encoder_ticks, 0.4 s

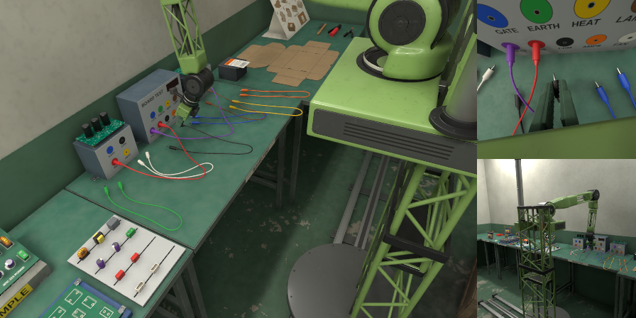R joints 10 75 116 -17 -40 -6, 804 -82 44, 49 11 -87, 21 -98 -1, 11. Torso joints 979. Base. Camera 39 739 790, 39 -65 -65, -88 -47 -5
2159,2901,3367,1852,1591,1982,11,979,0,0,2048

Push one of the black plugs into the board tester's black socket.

2144,2895,3331,1960,1629,2028,0,979,0,0,2048
